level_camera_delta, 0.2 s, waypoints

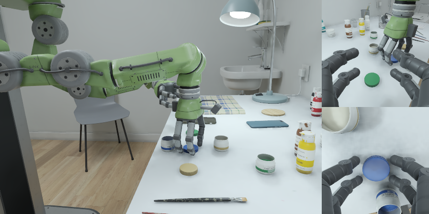R 75 294 638, 0 100 0, -47 0 -88, 45, tips 18 -31 147, 18 30 147, -18 30 146, -18 -30 147. L 64 192 811, 47 21 -86, -88 0 -48, 52, tips 18 34 146, 18 -34 147, -18 -34 147, -18 34 147. Camera 309, -1 26 97, 100 5 0

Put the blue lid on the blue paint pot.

R500505500500500500501i500500500m500500500r500499500 L500501500500500500501t500499500i500500500m500500500r500500500
